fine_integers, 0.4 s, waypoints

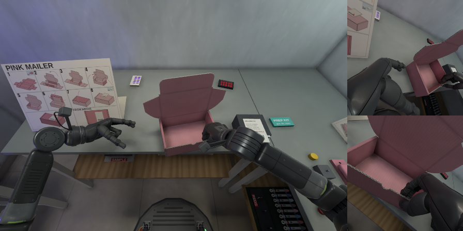R 368 -137 840, 2 8 -100, 98 19 4, 0, tips 15 39 124, 24 51 125, 6 51 126, -10 42 56, -22 41 51. L 365 169 909, -16 -91 -39, -95 4 31, 96, tips 15 12 123, 24 -106 124, 7 -106 125, -10 -40 66, -21 -39 60. Base. Head 0 50. Camera 86 0 1378, 61 0 -79, 0 -100 0
36794,-13713,84001,-19723,-24041,-1173,0,1535,3918,12383,2418,5138,12462,614,5135,12573,-1017,4201,5612,-2172,4081,5127,36463,16918,90874,15519,-13133,6738,9600,1512,1177,12301,2381,-10572,12430,674,-10601,12547,-964,-4020,6596,-2132,-3909,5981,0,0,0,-17,8710

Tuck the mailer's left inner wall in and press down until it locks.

37157,-15985,83921,-21779,-22198,-1161,0,1876,6535,11175,2136,4183,12049,478,3633,11728,-1055,4233,5579,-2136,4094,5106,36463,16910,90874,15531,-13141,6731,9600,1501,1154,12348,2366,-10522,12471,668,-10584,12543,-965,-4007,6563,-2091,-3912,5953,11,2,0,-47,8701
